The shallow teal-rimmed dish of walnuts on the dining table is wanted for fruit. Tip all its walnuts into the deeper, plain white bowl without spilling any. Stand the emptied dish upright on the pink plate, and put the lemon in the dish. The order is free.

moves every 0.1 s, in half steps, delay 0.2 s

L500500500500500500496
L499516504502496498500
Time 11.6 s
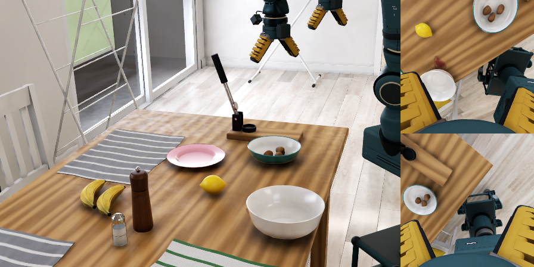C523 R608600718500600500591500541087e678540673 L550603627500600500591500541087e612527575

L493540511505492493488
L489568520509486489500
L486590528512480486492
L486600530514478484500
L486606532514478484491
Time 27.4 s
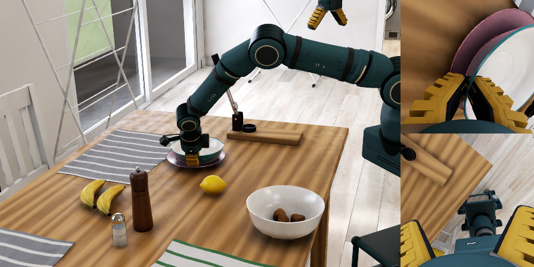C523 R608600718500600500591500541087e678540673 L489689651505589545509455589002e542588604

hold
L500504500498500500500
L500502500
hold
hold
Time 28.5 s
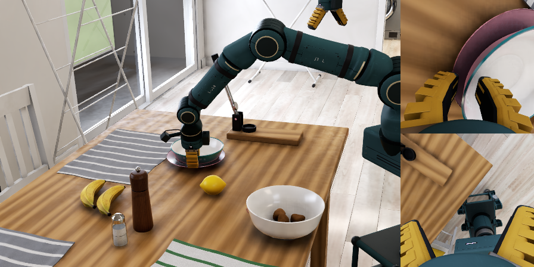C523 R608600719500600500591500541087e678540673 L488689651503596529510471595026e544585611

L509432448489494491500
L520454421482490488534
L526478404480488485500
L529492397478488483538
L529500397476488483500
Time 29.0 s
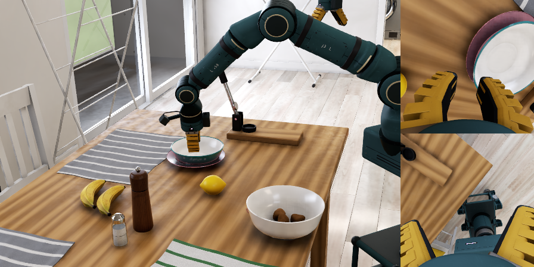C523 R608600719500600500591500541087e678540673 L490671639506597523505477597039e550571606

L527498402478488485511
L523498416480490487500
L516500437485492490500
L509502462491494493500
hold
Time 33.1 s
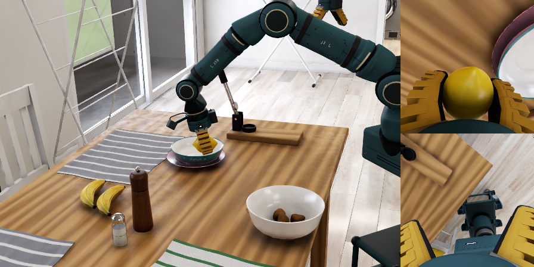C523 R608600718500600500591500541087e678540673 L499672636521598502489500599050e551573617

L483522603
L486540589
L490558560
L493560525
L499540504
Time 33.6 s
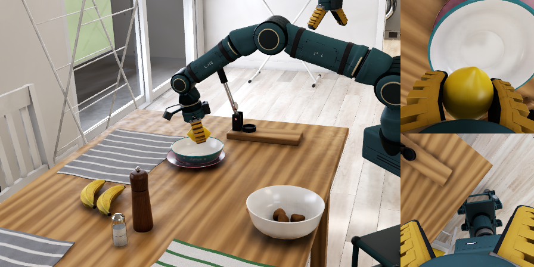C523 R608600718500600500591500541087e678540673 L493677667521598502490500599050e549589632

hold
hold
hold
hold
hold
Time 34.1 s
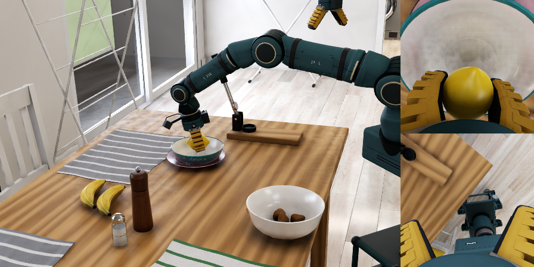C523 R608600718500600500591500541087e678540673 L493685671521598502489500599050e548597635

L498516500
L498530500
L500532500
L500520500500500502523
L502510500
hold
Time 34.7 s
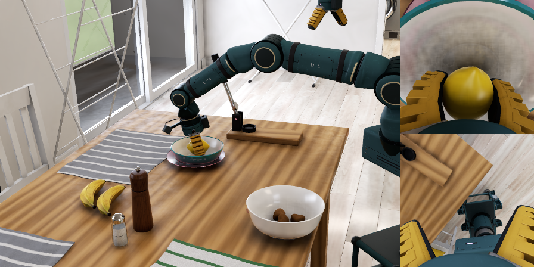C523 R608600718500600500591500541087e678540673 L492689671521598502489500599050e548601635

hold
hold
hold
hold
hold
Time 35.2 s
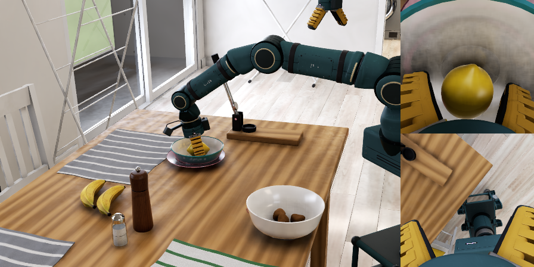C523 R608600718500600500591500541087e678540673 L493691671520598502489500599077e548602635

L494480501
L492458499
L490432497
L495422495500500498504
L513416490
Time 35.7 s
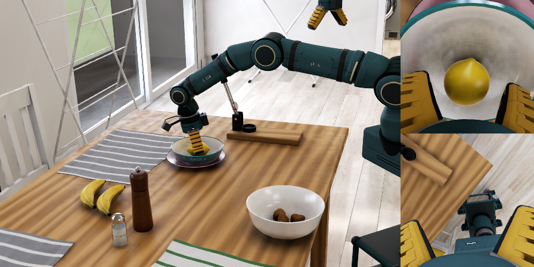C523 R608600718500600500591500541087e678540673 L492685670520598502489500599077e548599635

L534420485500500500508
L546424484
L548430481500500500510e529412474
L540442485e525430473
L531458488
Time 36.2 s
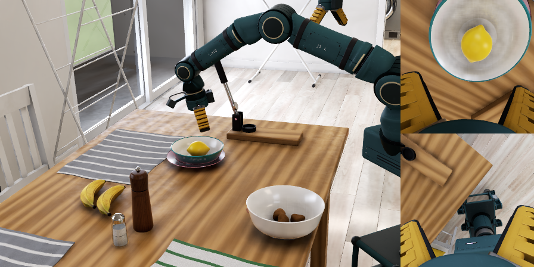C523 R608600718500600500591500541087e678540673 L498664667520598503489499599087e553579631

L518476496
hold
hold
hold
hold
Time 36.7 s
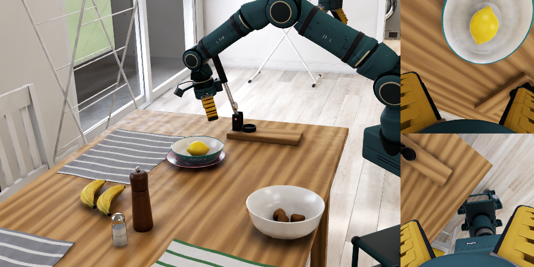C523 R608600718500600500591500541087e678540673 L504656665520598503489500599087e557567626

hold
hold
hold
hold
hold
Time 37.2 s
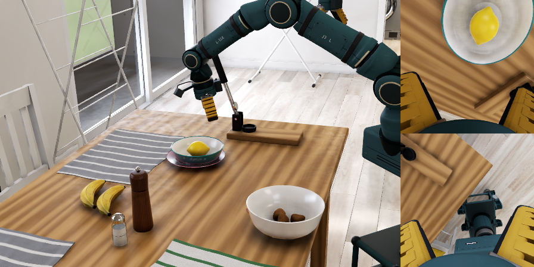C523 R608600718500600500591500541087e678540673 L504657665520598503489500599087e557568627

hold
hold
hold
hold
hold
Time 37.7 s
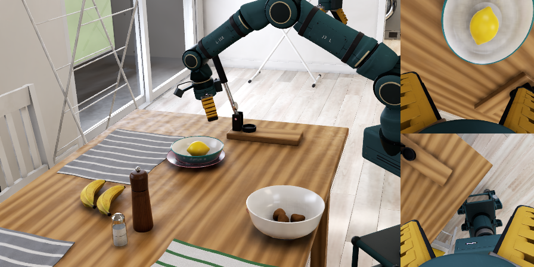C523 R608600718500600500591500541087e678540673 L504657665520598503489500599087e557568627

done
